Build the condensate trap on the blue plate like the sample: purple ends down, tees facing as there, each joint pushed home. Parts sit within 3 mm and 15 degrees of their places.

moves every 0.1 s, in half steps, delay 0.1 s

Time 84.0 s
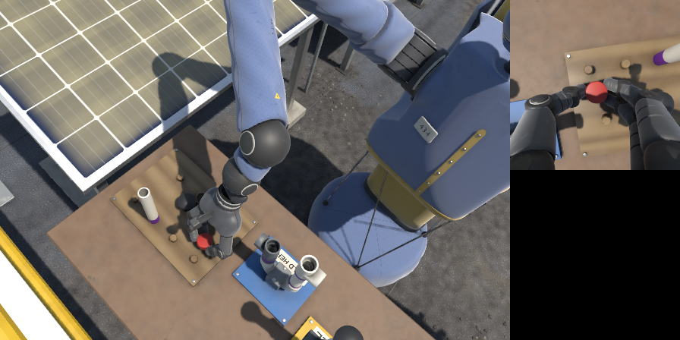C561 R490724325472594481444500583027t500475676i515524678m485526678e506607443

R505436499
R511422497500496500500e524468514
R515410495500494500500
R528402491502492501500
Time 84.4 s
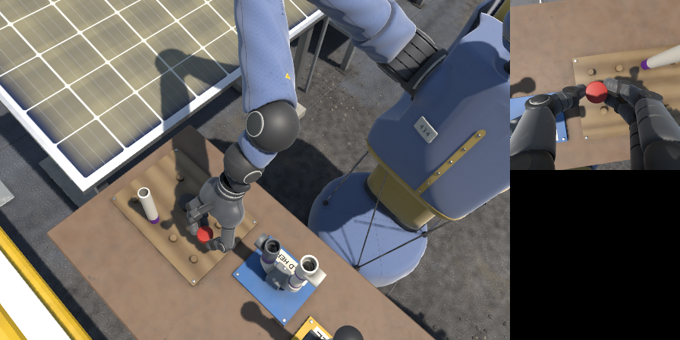C561 R491710324472594480442500581027t500475676i515524678m485526678e510601446

R541400485503492499500t500525489i500480493m500477492
R553404480503492499500t500529487i500477491m500474490e538454490
R565412476504490500500t500532485i500475490m500471489e541454485
R575424475504488500500m500472489e540458480
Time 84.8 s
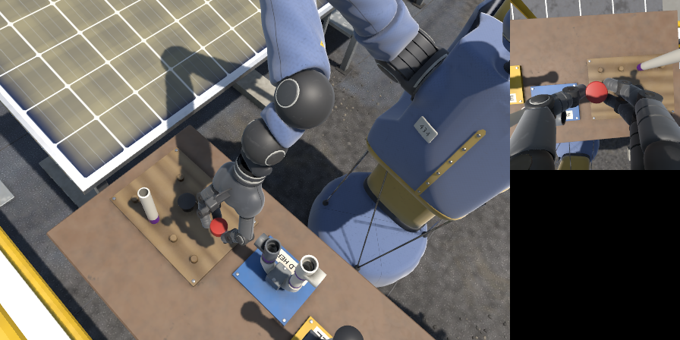C561 R501689321474594480437499578026t500476676i515523678m485525678e518591446

R582432472503488499500t500526488i500480492m500476491e538462478
R587438470502490501500t500529487i500478491m500474490
R590442470502490501500t500525489i500481493m500477492
R591442468503490499500
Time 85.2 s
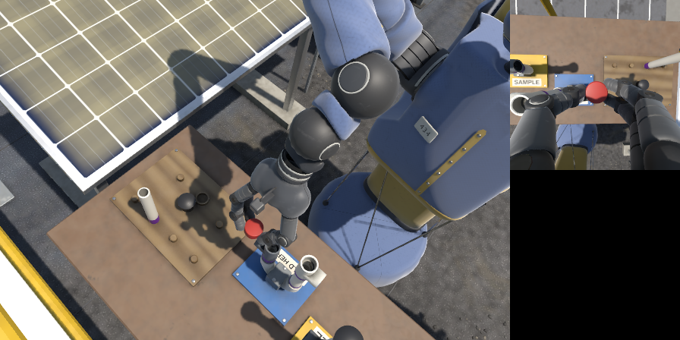C561 R519675315475595480431497572026t500476676i515523678m485525678e528581441

R588444469503490499500t500529487i500478492m500474490
R582452472501492498500t500528487e539472474
R575458475501494498500t500525490i500481493m500477492
R566470479500494500500t500525489
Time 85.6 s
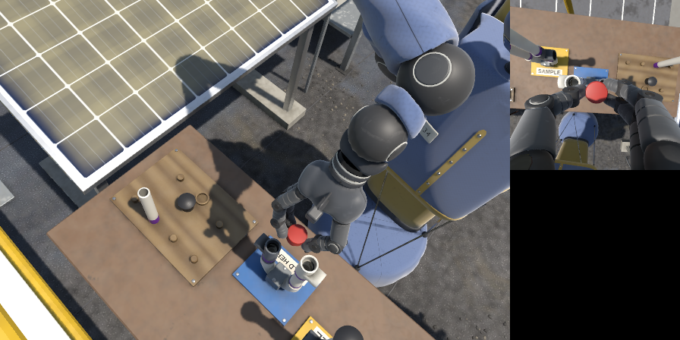C561 R537663308476595479426496567026t500476676i515523678m485525678e538574435

R555482481500496500500t500524490i500482493m500478492
R535496488501498498500
R520506493
R511506497500498500500
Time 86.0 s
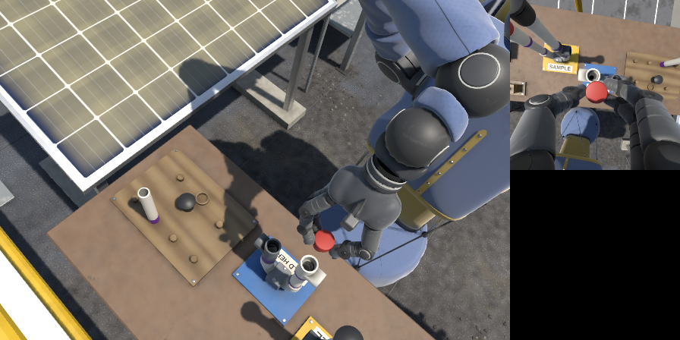C561 R547661305477595479424496565026t500475676i515523678m485525678e543571430

hold
R504498500
hold
hold
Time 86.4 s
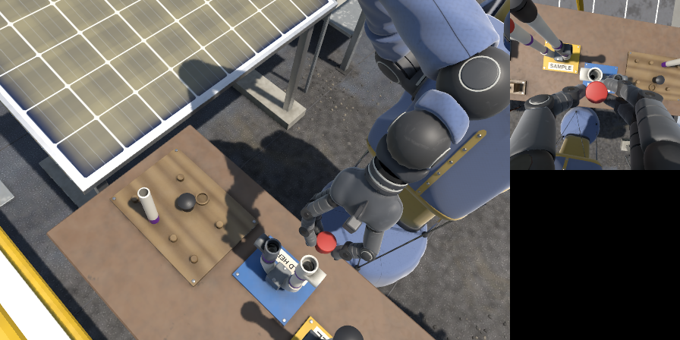C561 R547662305477595479424496565026t500475676i515523678m485525678e543571430

hold
R494504487501500498500
R484510476
R481514473499500497500
R484512476499500497500
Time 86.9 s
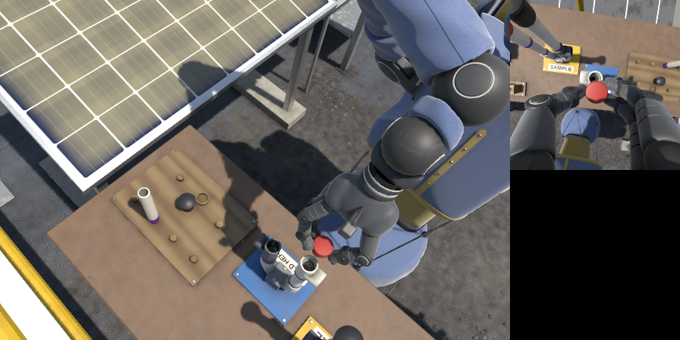C561 R545663302478595480424496565026t500475676i515523678m485525678e542572427

R490512485
R496512491
R500510496
R503512499e497504498
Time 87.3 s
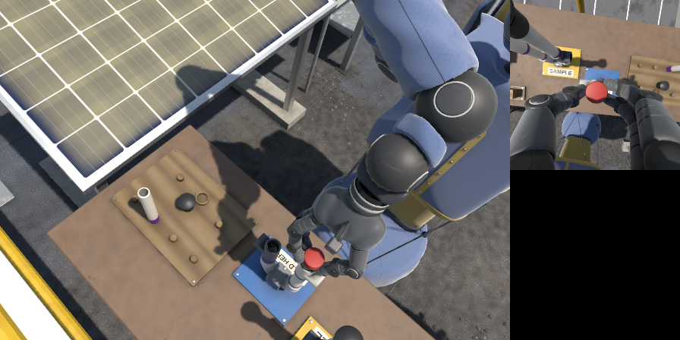C561 R542666298479596479424497565026t500475676i515523678m485525678e539574424

R503516499
R504518500
R503526499t500525489i500481493m500477491
R503526499t500524490i500482494m500478492
